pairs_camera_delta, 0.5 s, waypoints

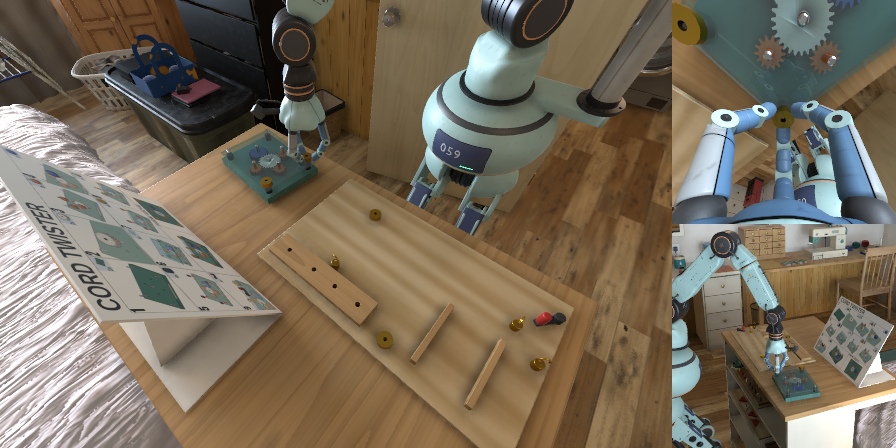R -70 -162 711, 1 63 77, 47 -69 56, 20, tips 0 -19 146, 15 8 146, -16 8 146. Base. Camera 1306, -2 -63 -78

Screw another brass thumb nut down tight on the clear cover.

position x=+2 y=+1 z=+1 rotation rx=+0.2 ry=+26.5 rz=+32.2 grip=+9 thumb thumb_x=+0 thumb_y=-5 thumb_z=+0 index index_x=+3 index_y=+2 index_z=+0 middle middle_x=-4 middle_y=+3 middle_z=+0 | base forward=+0 left=+0 turn_left=+0.0
